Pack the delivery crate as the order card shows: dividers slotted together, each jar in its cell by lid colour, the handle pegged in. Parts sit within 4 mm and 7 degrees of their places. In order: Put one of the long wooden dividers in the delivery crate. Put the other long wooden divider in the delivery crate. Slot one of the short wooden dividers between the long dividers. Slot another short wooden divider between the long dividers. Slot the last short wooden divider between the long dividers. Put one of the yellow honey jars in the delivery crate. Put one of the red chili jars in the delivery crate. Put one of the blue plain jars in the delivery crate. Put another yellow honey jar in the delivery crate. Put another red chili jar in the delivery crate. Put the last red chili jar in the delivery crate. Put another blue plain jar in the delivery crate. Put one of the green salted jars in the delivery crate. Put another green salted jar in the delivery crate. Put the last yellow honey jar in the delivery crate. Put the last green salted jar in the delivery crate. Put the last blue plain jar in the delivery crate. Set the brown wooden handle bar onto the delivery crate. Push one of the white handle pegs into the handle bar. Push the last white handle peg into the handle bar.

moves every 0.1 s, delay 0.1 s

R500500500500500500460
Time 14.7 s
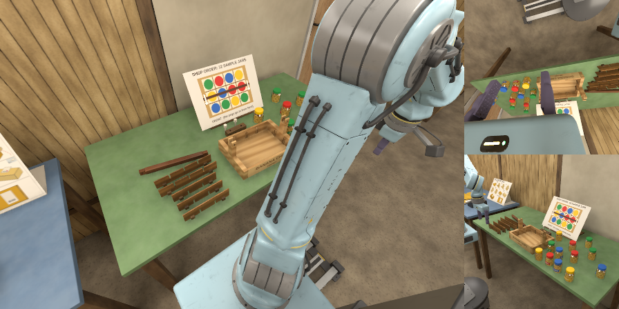C548 R601610342500600499418499443072e537526303

R494499502500502500460
R485497505500505500460
R471499508500508500460
R458505512500512500469
R450509515500515500500
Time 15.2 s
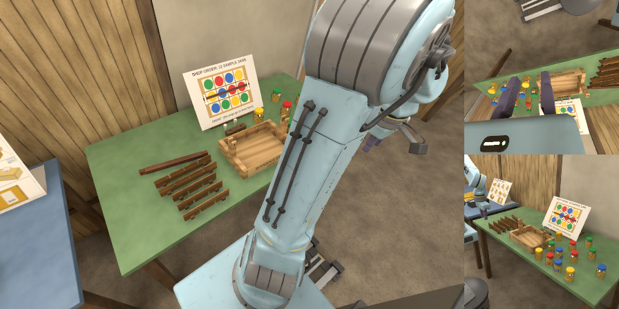C548 R591610344500600499413499451029e534525300

R448510517500515500500
R448511517500515501500
R447511516500516501500
R448510515500516500500
R448510515500515500500
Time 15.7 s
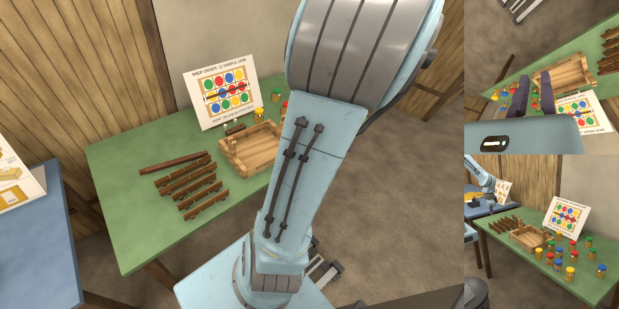C548 R560616354500600499402500481020e526523294

R448512516500516500500
R450514516500516501500
R449515516500515501500
R448516516500515501500
R448517516500515500500
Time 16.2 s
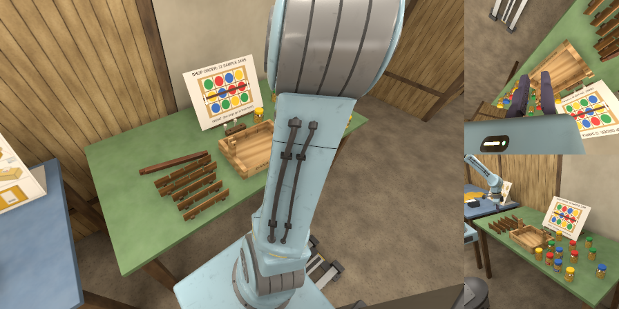C548 R532624363500600499401500510020e520524299

R451518515500515500500
R450520515501515501500
R451521515501515501500
R452522515500515500500
R453523515500514500500
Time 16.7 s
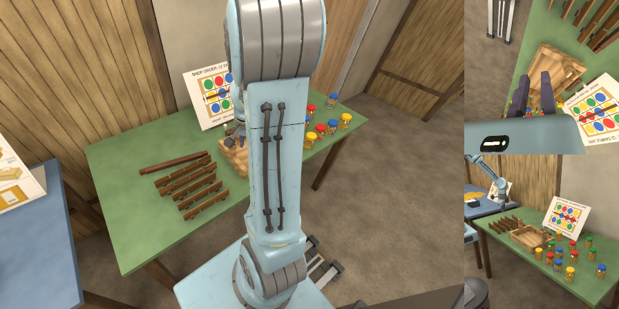C548 R508634370500600500406500535020e511527309

R453524514500514501500
R454525514500514501500
R454526514500514500500
R453526514500514500500
R454526514500513501500
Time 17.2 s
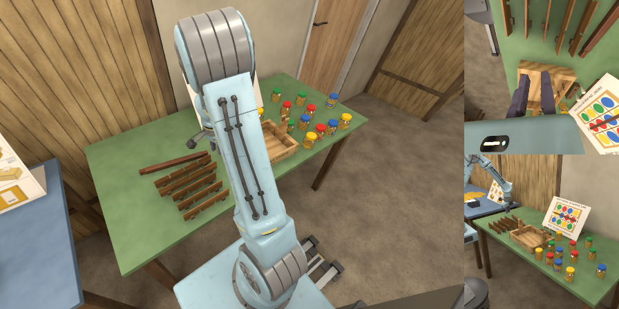C548 R480649378500600499421501561020e490538324

R454526514500513501500
R454526514500514500500
R453526514501514500500
R459526513501512500500
R469525510500510501500
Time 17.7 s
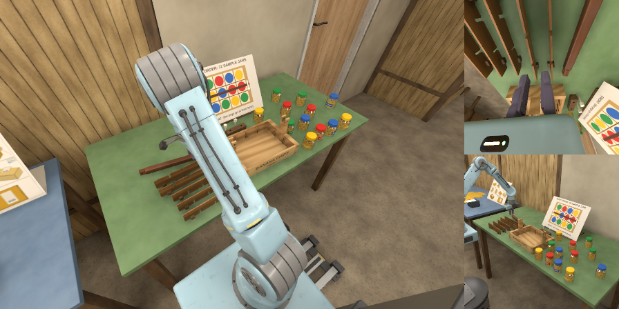C548 R455664386501600500438500579020e471553332

R481525506500506501500
R492524503
R498517501
R500508501
R500503500500500500500
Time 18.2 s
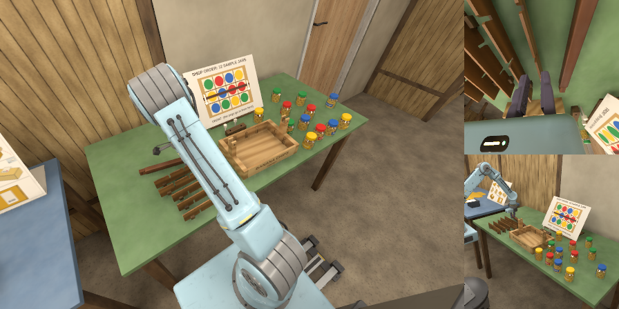C548 R450674388500600500443500582020e465561336

hold
hold
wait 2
R504506500
R506513500
R506517500499501500500
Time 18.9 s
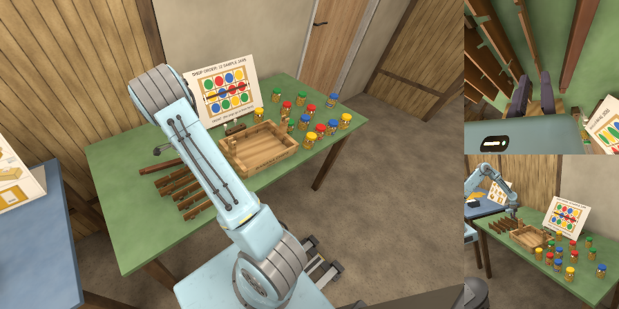C548 R451676388500600500443500582020e465563338

R504516500
R503516501
R501515500
R500511499
R501505499
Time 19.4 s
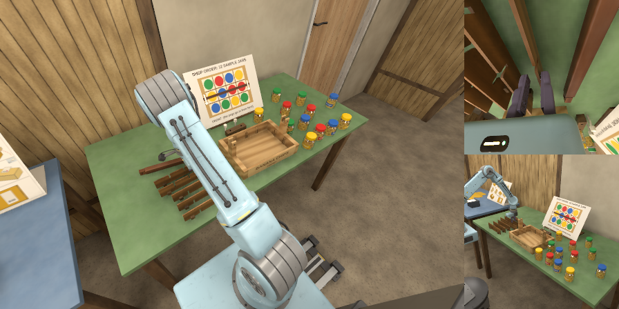C548 R452685388500600499443501582020e464568341

R501501499
hold
hold
R500500500500500500480
hold
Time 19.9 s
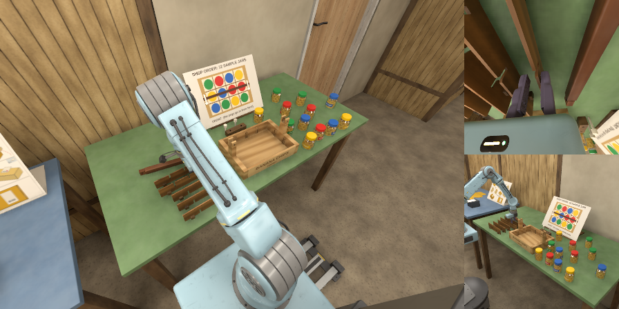C548 R453685387500600499443501582020e465568341

hold
hold
hold
hold
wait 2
R500487501
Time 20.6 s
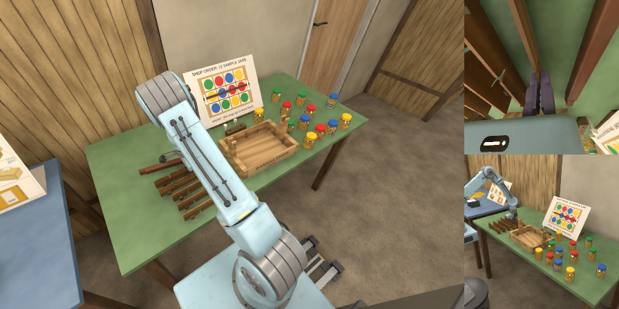C548 R453685387500600499443501582003e465568341

R501472501
R508460504
R517456510
R531467518498501498500
R542481524495501497500
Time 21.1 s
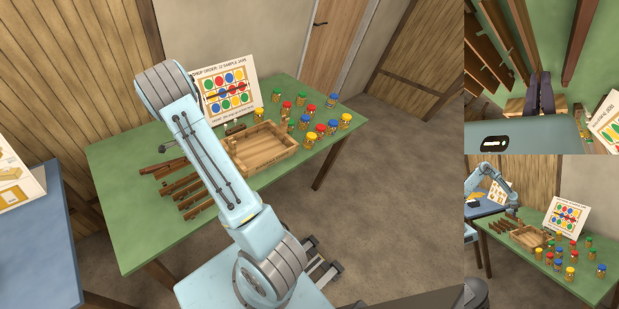C548 R458668391500600499443501582003e472557337

R548492527495501497500
R549496527496501497500
R550498528496501497500
R550499528495501497500
R550498528496501497500
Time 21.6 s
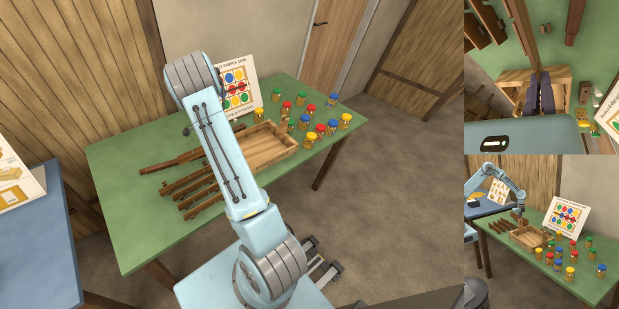C548 R484664405506599490446512583003e484561349

R549498528496501497500
R549498528496501497500
R550499528496501497500
R551498527496501497500
R550498527496501497500
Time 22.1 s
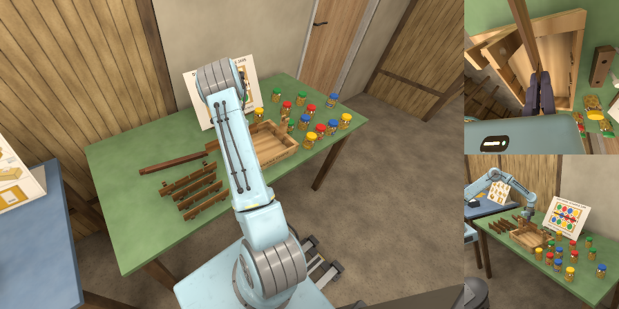C548 R511663420511598482448521583003e498571362

R548498527496501497500
R542500524497501498500
R527509515498501499500
R512517506
R502514502
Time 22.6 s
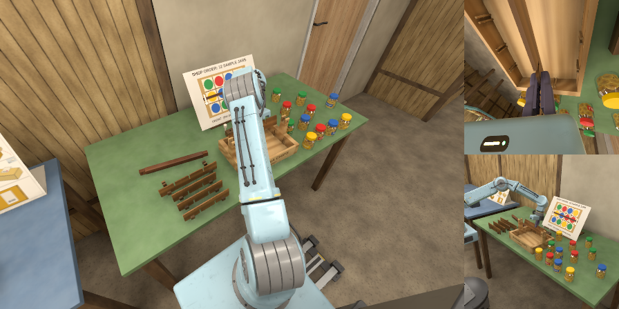C548 R531664431514596475450528582003e508583370

hold
R500501500
hold
hold
hold
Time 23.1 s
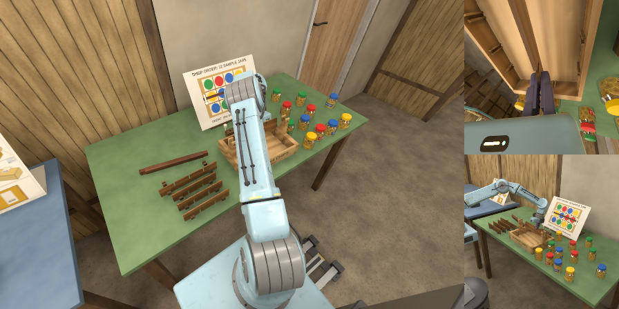C548 R532667432514596476450528582003e509585371

hold
R499503500
R497506499
R498508499499499500500
R499507500
R501505501500500500500
R501503501
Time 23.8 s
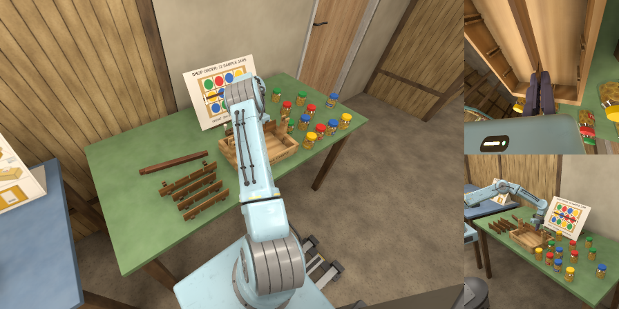C548 R531670431514596475450529581003e509587372

R500502500
R498503499
R498504499
R500505500
R500506500
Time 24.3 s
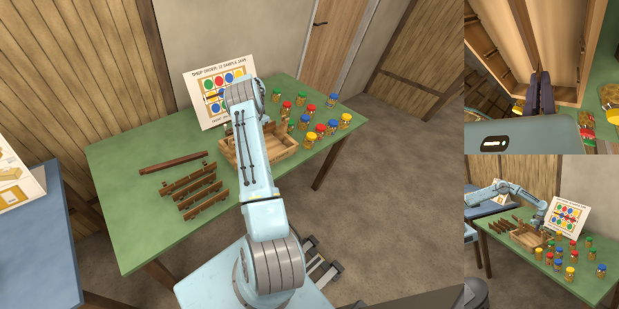C548 R531672431514596475450529582003e509588372

R500506500
R500504501502500501500
R499504501505500503500
R501504499509500505500
R501501498512500507500
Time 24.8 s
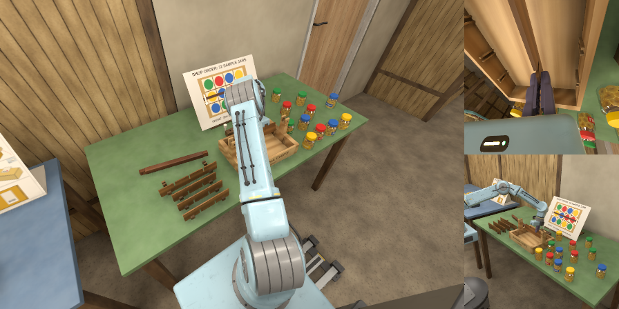C548 R531675432512597478449525582003e509588372

R502501497513500508500
R502501497512500507500
R501500497507500505500
R501500499503500502500
hold
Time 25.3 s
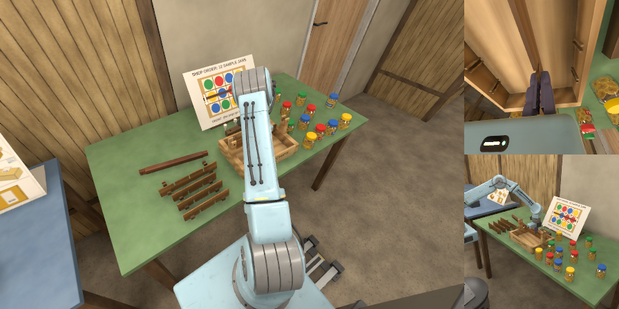C548 R532675430500600498448502585003e514576367

hold
hold
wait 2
R500505499
R500509499
R500513500
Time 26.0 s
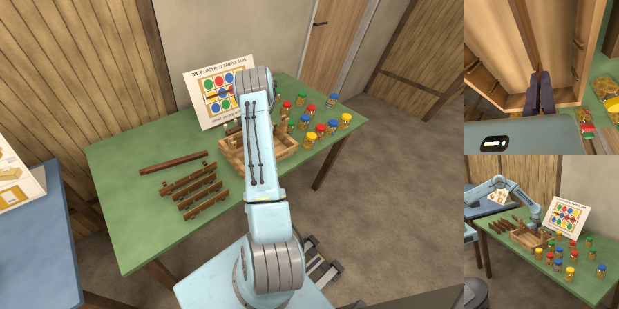C548 R532676430500600499448501585003e514576367

R500514500
R500513500
R500510500
R500507500
R500504500500500500510
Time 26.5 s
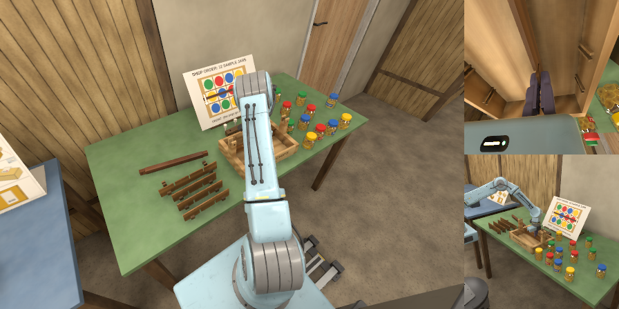C548 R532683430500600499448501585003e515581370

R500502500
hold
hold
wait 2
R499499500
R499495501
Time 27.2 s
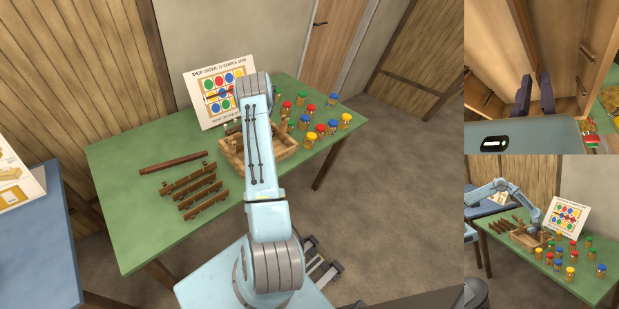C548 R532684430500600499448501585016e515581370

R499486501
R499475501
R497463499
R494454496500500500504
R486454490
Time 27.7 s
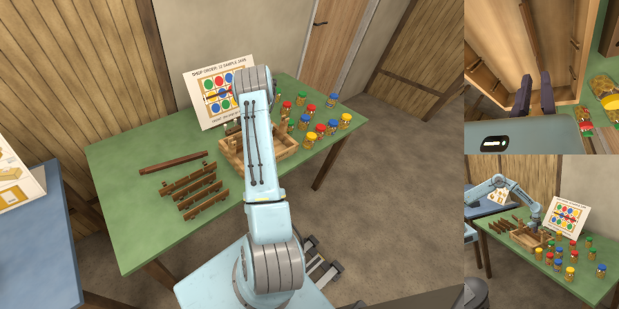C548 R530668430500600499448501585018e513571364

R477460484
R469469477499499500500
R464478473
R460487471500499500500
R458493470500499500500
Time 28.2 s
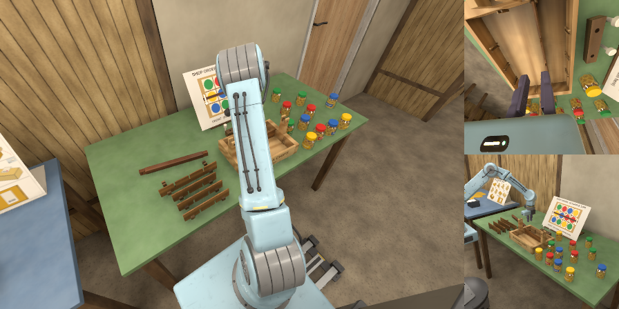C548 R513653417500600499447501585020e503555351

R458497469500499500500
R459501469500499500500
R459505469
R458508469500499500500
R460512470
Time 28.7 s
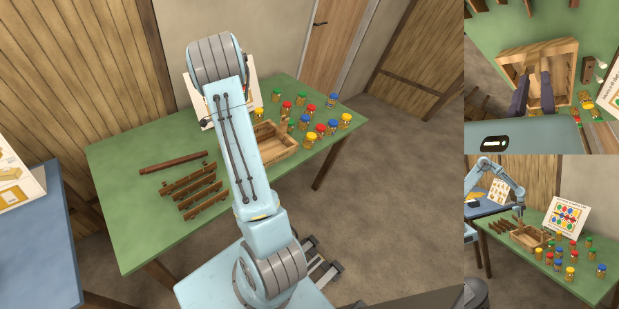C548 R493653402500600499446501584020e493549341

R461516471499499500500
R460519471499498500500
R462520472
R462521471
R464522473500499500500
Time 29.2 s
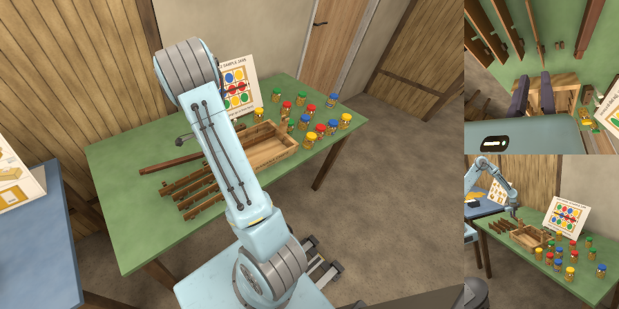C548 R472663386501600499444501583020e481549335

R470523477
R478524483
R488524491
R496520497
R500513500
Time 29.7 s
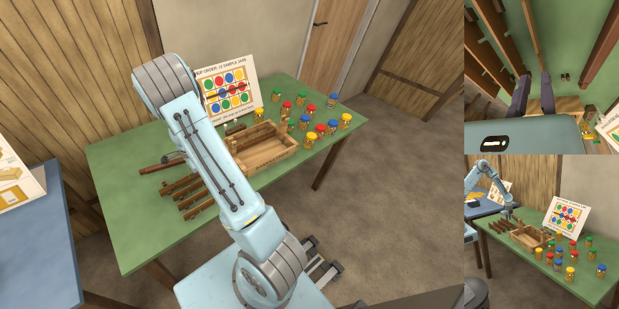C548 R460676377501600499443501582020e470555333

R500506500
hold
hold
hold
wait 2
R500507501
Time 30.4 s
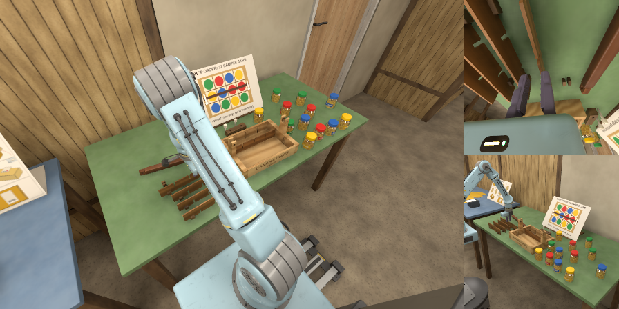C548 R459678377501600499443501582020e469557335

R500513502
R500516502
R500514500501500501500
R500510499
R501506499
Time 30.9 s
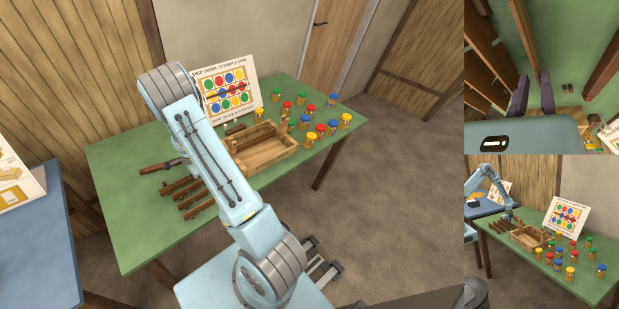C548 R459685377500600500443500582020e468562339

hold
hold
R500500500500500500480
hold
hold
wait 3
